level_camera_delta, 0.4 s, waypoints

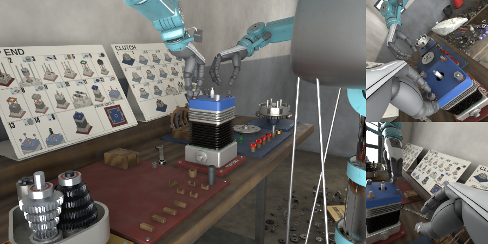R 133 129 1098, -14 86 -49, -98 -19 -5, 21, tips 15 29 125, 21 65 125, 4 65 125. L 28 136 921, -1 100 0, -50 -1 -86, 12, tips 15 -27 124, 15 -66 125, 7 -43 71. Base. Camera 340, 0 23 97, 100 1 0

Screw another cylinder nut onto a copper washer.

R500500500501500499499t501501500i500500501m500500500 L502500500501411499501t500500500i500501500m499500503 B500500500
